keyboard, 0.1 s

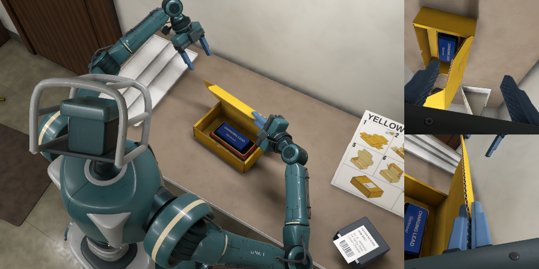R 127 1125 781, -48 23 85, 39 -81 44, 2. L -52 1125 1032, 40 84 -36, 67 0 74, 80. Base. Camera 1366, -3 84 54, 100 4 0

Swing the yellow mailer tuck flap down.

R> a2 f3 s1 i5 l4 x2
